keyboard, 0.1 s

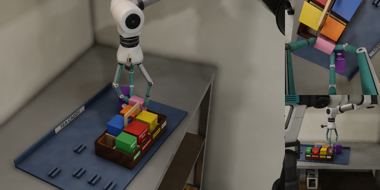R -41 756 1119, 1 100 0, -86 0 52, 40, tips 0 -56 200, 10 6 200, -11 6 200. Base. Camera 869, 0 55 83, 100 0 0

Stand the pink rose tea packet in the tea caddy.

> f1 x15
